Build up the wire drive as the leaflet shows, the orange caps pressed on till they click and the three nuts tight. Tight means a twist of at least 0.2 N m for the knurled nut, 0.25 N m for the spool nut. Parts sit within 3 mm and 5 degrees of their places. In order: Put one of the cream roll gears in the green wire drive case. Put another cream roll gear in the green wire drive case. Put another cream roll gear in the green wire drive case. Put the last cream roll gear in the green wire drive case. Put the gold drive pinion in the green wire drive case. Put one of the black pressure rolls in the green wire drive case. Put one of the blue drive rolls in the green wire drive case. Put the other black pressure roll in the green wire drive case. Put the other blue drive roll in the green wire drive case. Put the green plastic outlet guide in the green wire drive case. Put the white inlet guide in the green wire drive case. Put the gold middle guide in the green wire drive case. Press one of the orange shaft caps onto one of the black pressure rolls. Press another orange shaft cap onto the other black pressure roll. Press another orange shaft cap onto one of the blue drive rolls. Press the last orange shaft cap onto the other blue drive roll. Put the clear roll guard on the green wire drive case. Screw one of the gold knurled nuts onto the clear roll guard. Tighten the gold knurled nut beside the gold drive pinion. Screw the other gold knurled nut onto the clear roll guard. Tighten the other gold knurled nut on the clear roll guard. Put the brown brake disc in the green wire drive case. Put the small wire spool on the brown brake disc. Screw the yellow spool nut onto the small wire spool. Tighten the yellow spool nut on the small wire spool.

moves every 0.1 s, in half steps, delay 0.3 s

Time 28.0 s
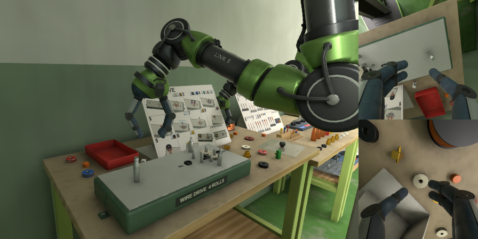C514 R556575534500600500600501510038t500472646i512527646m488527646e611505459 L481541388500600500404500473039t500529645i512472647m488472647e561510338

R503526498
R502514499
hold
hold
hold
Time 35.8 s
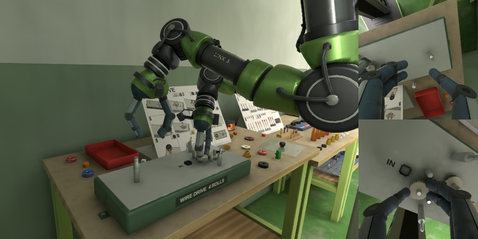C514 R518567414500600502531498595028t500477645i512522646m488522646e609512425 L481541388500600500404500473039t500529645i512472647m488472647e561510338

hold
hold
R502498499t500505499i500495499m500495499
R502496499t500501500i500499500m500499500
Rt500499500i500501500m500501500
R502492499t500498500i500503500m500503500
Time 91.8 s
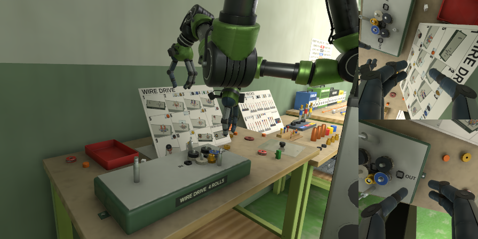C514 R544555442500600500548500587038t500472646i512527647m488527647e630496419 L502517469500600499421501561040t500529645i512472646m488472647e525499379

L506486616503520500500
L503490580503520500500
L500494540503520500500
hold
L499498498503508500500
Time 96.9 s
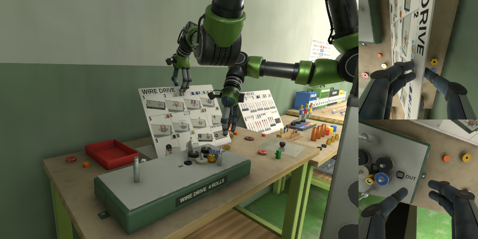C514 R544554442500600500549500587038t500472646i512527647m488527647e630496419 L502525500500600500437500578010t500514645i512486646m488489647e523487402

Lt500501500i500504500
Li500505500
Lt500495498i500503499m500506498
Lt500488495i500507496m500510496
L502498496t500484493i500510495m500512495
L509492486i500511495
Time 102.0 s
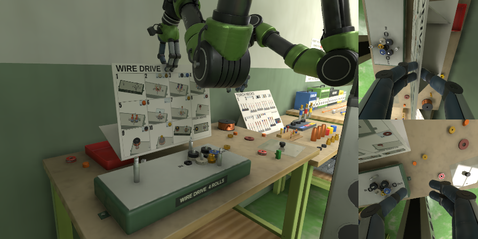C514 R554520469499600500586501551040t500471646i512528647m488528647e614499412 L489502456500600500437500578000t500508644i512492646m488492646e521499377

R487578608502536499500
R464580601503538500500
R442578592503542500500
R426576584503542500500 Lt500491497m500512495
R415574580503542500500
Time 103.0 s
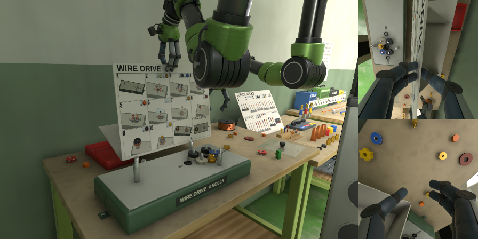C514 R543549512500600499600500499040t500471646i512528647m488528647e599503435 L490502456500600500437500578000t500508645i512492646m488493646e521499377

R408566578504528502500
R413562574504528502500
R418558567502528503500
R431548555501522502500
R446536541501516502500
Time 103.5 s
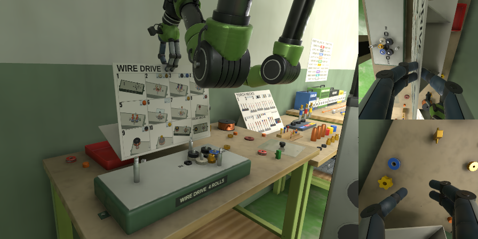C514 R525563529501600499598499479040t500471646i512528647m488528647e588501453 L490502456500600500437500578000t500508645i512493646m488493646e521499377

R467522523503510500500
hold
hold
hold
hold
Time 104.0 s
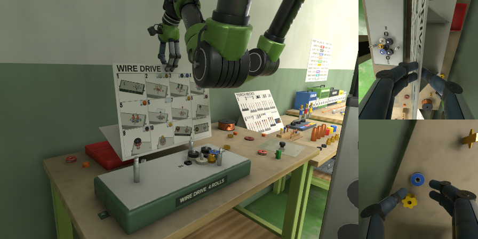C514 R511573541500600499594500465040t500471646i512528647m488528647e577495466 L490502456500600500437500578000t500508645i512493646m488493646e521499377

hold
R502520499
R503542500
R503554500
R503550500
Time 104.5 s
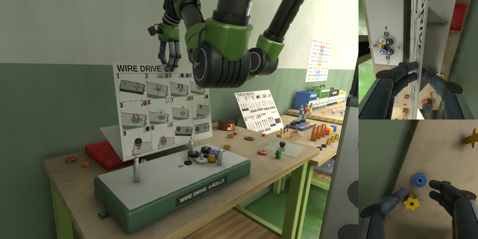C514 R511573541500600500593500464040t500471646i512528647m488528647e576495467 L490502456500600500437500578000t500508645i512493646m488493646e521499377

R502540499
R502528499
hold
hold
hold
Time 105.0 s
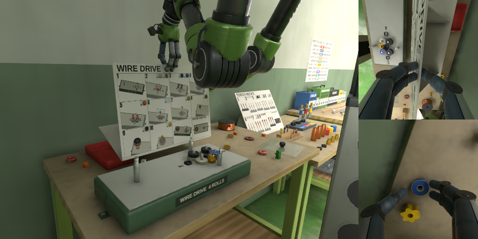C514 R511583542500600500593500464040t500471646i512528647m488528647e574493470 L490502456500600500437500578000t500508645i512493646m488493646e521499377

hold
Rt500505500i500496500m500495500
Rt500506500i500495500
Rm500494500
Rt500506500i500495500m500494500
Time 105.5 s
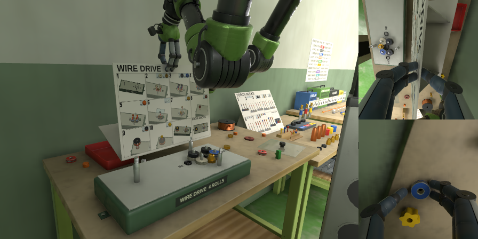C514 R511585542500600500593500464040t500471646i512528647m488528647e573492471 L490502456500600500437500578000t500508645i512493646m488493646e521499377

Rt500506500i500495500m500498500
Rt500502500i500499500
Rt500505498i500497499m500495498 Lt500488495i500510496
R502502496t500509497i500494498m500492498
R504498495t500512495i500491497m500490497
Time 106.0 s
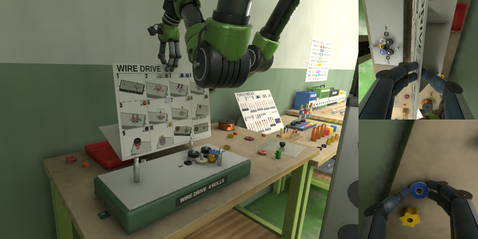C514 R511585542500600500593500464031t500476646i512524647m488524647e573492471 L490502456500600500437500578000t500508645i512493646m488493646e521499377

R510482487499496498500
R522464476497492500500
R540442460500486500500
R556426445500480500500m500490497
R568416431500476500500
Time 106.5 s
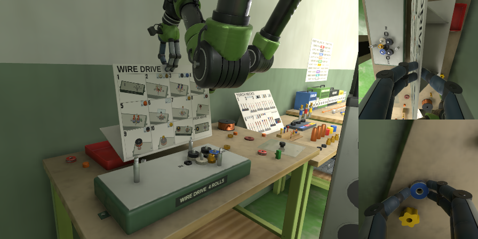C514 R512584542500600500593500464028t500478645i512523646m488523647e574493470 L490502456500600500437500578000t500508645i512492646m488493646e521499377

R574410426500474500500
R575408423500472500500
R575408423500470500500
R573408421499470498500
R572406420499468498500
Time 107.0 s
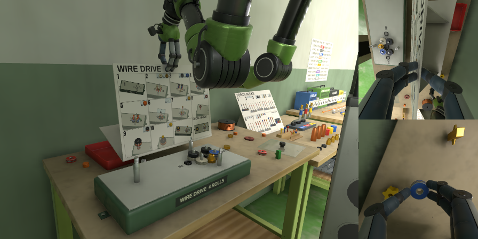C514 R522570531500600500597500477028t500478645i512523646m488523647e586500455 L490502456500600500437500578000t500508645i512492646m488493646e521499377

R571406418499468498500
R571406418499468498500
R567406416497468500500
R567408416497468500500
R565408413497468500500
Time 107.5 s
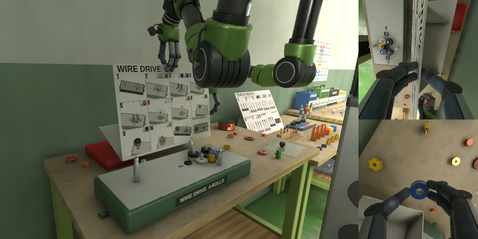C514 R537551515500600501600500499028t500478645i512523646m488523647e597503439 L490502456500600500437500578000t500508645i512492646m488493646e521499377

R563410411499468498500
R557414404499466498500
R546420395499464498500
R527434384499462498500
R507448374499460498500
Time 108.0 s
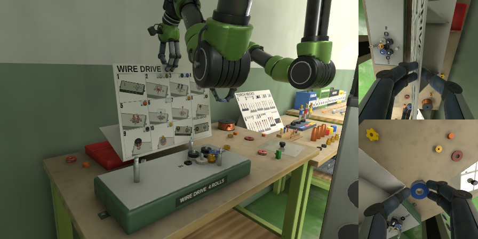C514 R551533498499600500598501521028t500478645i512523646m488523647e603503426 L490502456500600500437500578000t500508645i512492646m488493646e521499377

R487468367497458500500
R473484365497458500500
R462506368497458500500
R454526374498460501500
R446548383498462501500
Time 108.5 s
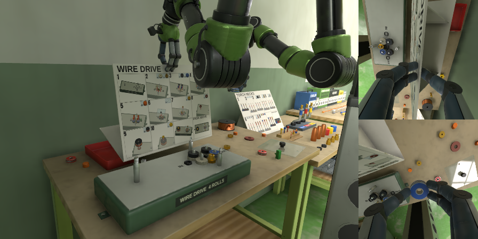C514 R555520474500600501589500546028t500478645i512523646m488523647e611500414 L490502456500600500437500578000t500508645i512492646m488493646e521499377

R440564392498464501500
R435574399498466501500t500510497i500491497
R432580404498468501500
R431584407498470501500
R430586408500470503500
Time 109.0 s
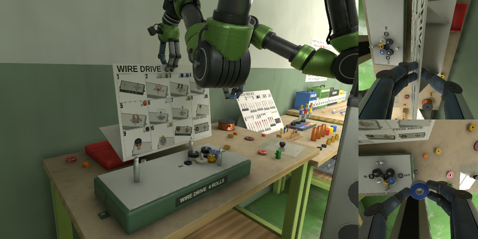C514 R546525449501600501572499569028t500478645i512523646m488523647e627497417 L490502456500600500437500578000t500508645i512492646m488493646e521499377

R431586407500470503500
R430584408500468503500
R432582411498470501500
R436578416500472500500
R447568430500476500500
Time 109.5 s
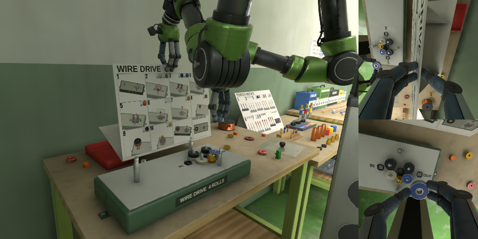C514 R531542431501600501555499583028t500478645i512523646m488523647e625499431 L489502456500600500437500578000t500508645i512492646m488493646e521499377

R459554446500482500500
R475534467
hold
R497506492500498503500
hold
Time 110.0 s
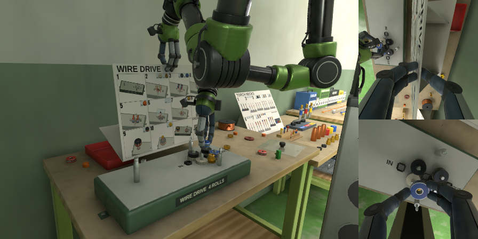C514 R519558416501600502539498592028t500478645i512523646m488523647e612502436 L489502456500600500437500578000t500508645i512492646m488493646e521499377

hold
hold
hold
hold
R505500496
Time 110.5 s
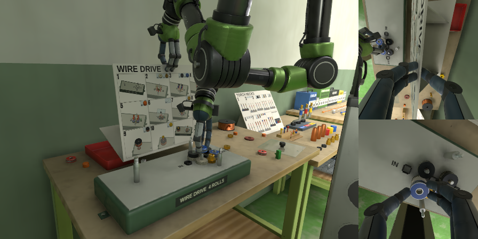C514 R517560414500600502537498593028t500478645i512523646m488523647e610503436 L490502456500600500437500578000t500508645i512492646m488493646e521499377

R508504497
R508508497503498500500
R505512496
R502514496
R500514497500500500500
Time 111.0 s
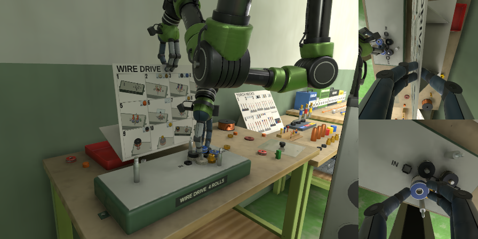C514 R518560414500600501537499593028t500478645i512523646m488523647e610503436 L489502456500600500437500578000t500508645i512492646m488493646e521499377

R502514499
R502512499
R502510499t500509498
hold
hold
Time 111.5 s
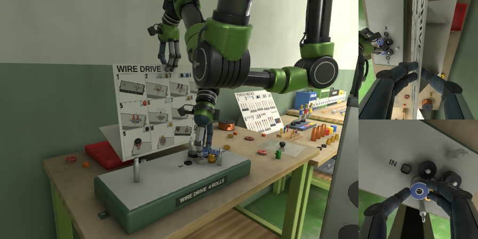C514 R518563413500600502536498593028t500478645i512523646m488523647e610503436 L489502456500600500437500578000t500508645i512492646m488493646e521499377

hold
R502498499i500492498m500491498
Rt500504499i500496499m500496499
R502496499t500499500i500501500m500501500
R502492499t500498500i500502500m500502500
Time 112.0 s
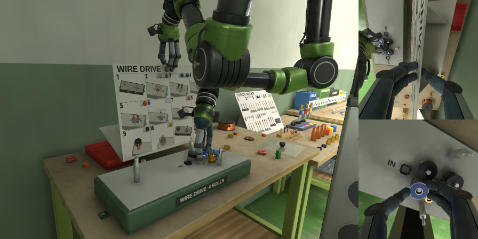C514 R518565414500600502536498593028t500477645i512522646m488523646e610503436 L489502456500600500437500578000t500508645i512492646m488493646e521499377

R508472507498504501500t500497500i500503500m500503500
R516448518496508501500
R532424539496514501500t500498500
R544410557497518500500m500501500
R553404570500524500500t500499500
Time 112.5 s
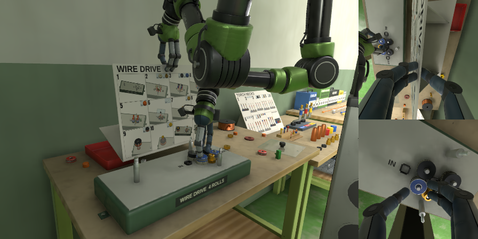C514 R519562414500600502537498593033t500474646i512525646m488525647e611503436 L489502456500600500437500578000t500508645i512492646m488493646e521499377

R557404578500528500500
R557406585500532500500
R556408590502534499500
R556410593502536499500i500501501
R559412594502538499500
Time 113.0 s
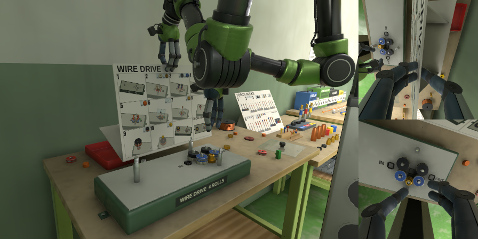C514 R528544427499600499551501586036t500473646i512526646m488526647e621501433 L490502456500600500437500578000t500508645i512492646m488493646e521499377

R560414595502540499500i500501500
R563420596502540499500
R566434600503540498500
R571452607500540497500
R575474611500538497500
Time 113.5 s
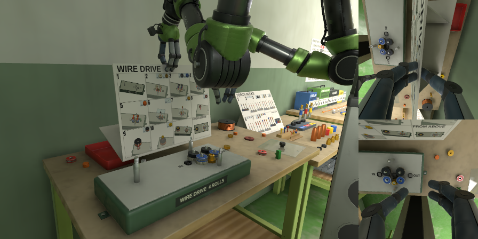C514 R540526447499600499572502570037t500473646i512527647m488526647e625499422 L490502456500600500437500578000t500508645i512492646m488493646e521499377

R574494617502536499500
R561516620503536498500
R543532623503534498500
R514550620500526497500
R487560618502518499500
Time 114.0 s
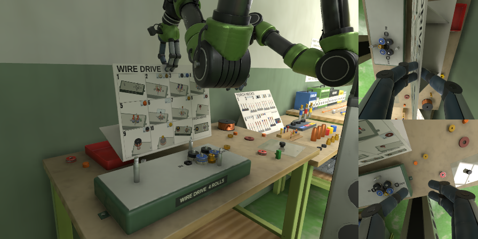C514 R554518469499600499588502548037t500473646i512527646m488526647e615499413 L490502456500600500437500578000t500508645i512492646m488493646e521499377

R459568612502512499500 Lt500488494i500509496m500512494
R443572604502510499500
R433574597502508499500
R428574593503506500500
R424572591503506500500
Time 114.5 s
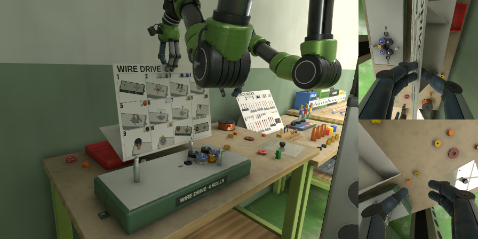C514 R554530494500600499594501533037t500473646i512527646m488526647e604502423 L490502456500600500437500578000t500508645i512492646m488493646e521499377

R421570591503506500500
R418570590503506500500
R415568587503506500500
R411570581501506502500
R405570570501508502500
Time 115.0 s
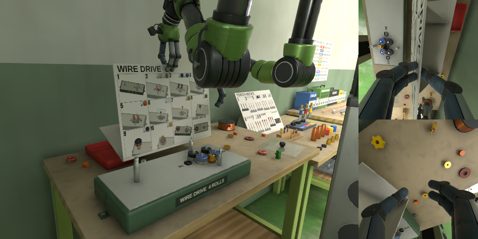C514 R539545514500600499596500529037t500473646i512527646m488526647e596503441 L490502456500600500437500578000t500508645i512492646m488493646e521499377

R396574552502512503500
R391574535504518502500
R390572514504524502500
R394564500503528500500
R412552489501524502500
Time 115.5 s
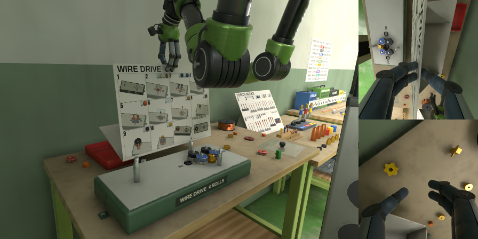C514 R520560529500600499597500523037t500473646i512527646m488526647e584499459 L490502456500600500437500578000t500508645i512492646m488493646e521499377

R431540485501520502500
R457524487
hold
hold
hold
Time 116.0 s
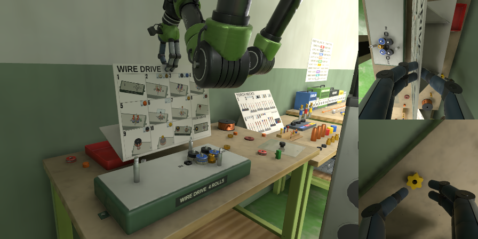C514 R501572530500600499600500506037t500473646i512527646m488526647e573494466 L489502456500600500437500578000t500508645i512492646m488493646e521499377

hold
R500514497t500496500i500504500m500504500
R502532499t500494500i500505500m500506500
R500542500
R500540500503500500500
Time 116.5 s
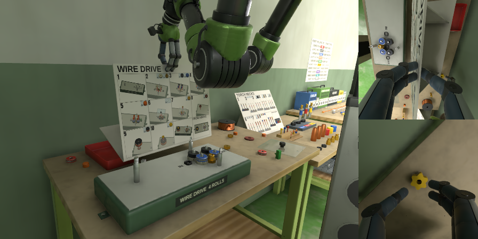C514 R499573529500600500600500505037t500473646i512527646m488526647e572494467 L490502456500600500437500578000t500508645i512492646m488493646e521499377

R500536500
R502530499
R502522499
R500516497
R500508497
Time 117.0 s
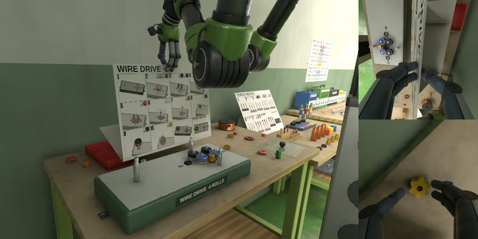C514 R499581530500600500600500505048t500467646i512532646m488532647e569492469 L490502456500600500437500578000t500508645i512492646m488493646e521499377

hold
hold
hold
hold
hold
R503496498
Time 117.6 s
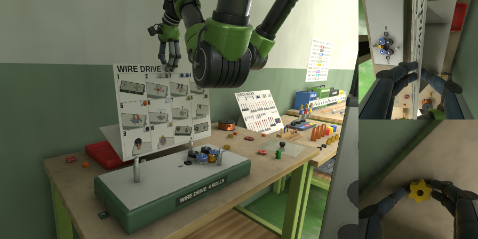C514 R499584530500600500600500505048t500467646i512532646m488532647e568491471 L490502456500600500437500578000t500508645i512492646m488493646e521499377

hold
hold
hold
Rt500505500i500496500m500496500
Ri500495500m500495500
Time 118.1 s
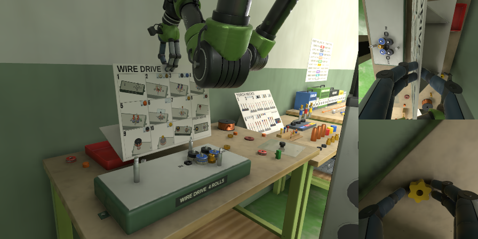C514 R499584530500600501600500505048t500467646i512532646m488532647e568491471 L490502456500600500437500578000t500508645i512492646m488493646e521499377

Rt500505500m500495500
Rt500505500i500495500m500495500
Rt500505500i500495500m500495500
Rt500505500m500495500
Rt500501500i500499500m500499500
Rt500505498i500497499m500496499
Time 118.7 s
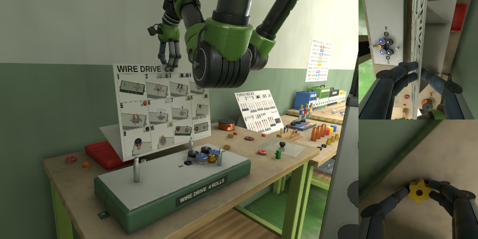C514 R499584530500600500600500505038t500472646i512527646m488527647e568491471 L490502456500600500437500578000t500508645i512492646m488493646e521499377

R500498497t500509497i500494498m500493498
Rt500512496i500492498m500491497
R503496498
R516486501500498500500i500491498
R535476503499492498500m500491498
R564470504499486498500
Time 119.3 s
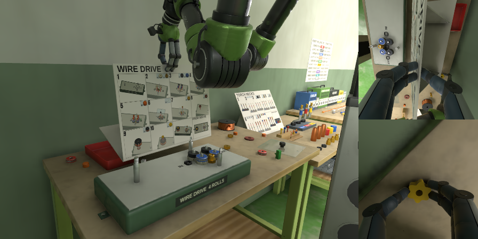C514 R499584530500600500600500505033t500475645i512525646m488525647e568491471 L490502456500600500437500578000t500508645i512492646m488493646e521499377

R590468499500480500500
R612472488500478500500
R621474473500478500500
R623480457499484498500
R620486446499488498500
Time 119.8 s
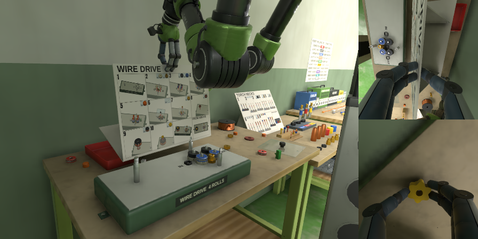C514 R508580531500600500599500511032t500476645i512525646m488525647e575494467 L489502456500600500437500578000t500508645i512492646m488493646e521499377

R616490434499492498500
R613492427500492500500
R611494421
R609496419499494498500
R609498419499492498500
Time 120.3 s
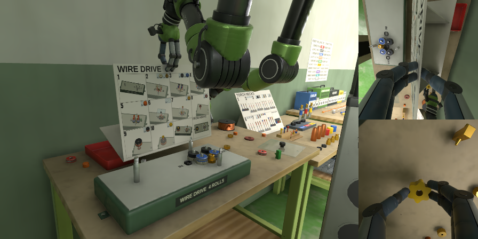C514 R533576522500600500597500523032t500476645i512525646m488525647e590501452 L490502456500600500437500578000t500508645i512492646m488493646e521499377

R609502422499492498500
R609504422499492498500
R607506426
R597508433
R583514444
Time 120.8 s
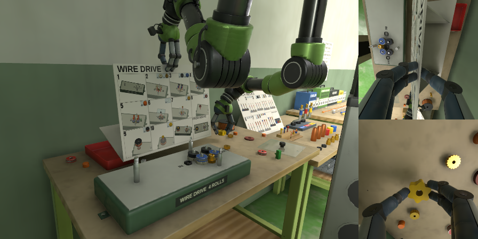C514 R555576506499600500596501528032t500476645i512525646m488525647e600503431 L490502456500600500437500578000t500508645i512492646m488493646e521499377

R555528463
R528538481
R510532493
R503518498
hold
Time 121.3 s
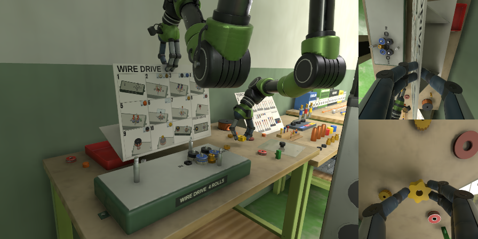C514 R574579494499600500595501530032t500476645i512525646m488525647e601501416 L490502456500600500437500578000t500508645i512492646m488493646e521499377

hold
hold
hold
R502504499
R502508499503498500500
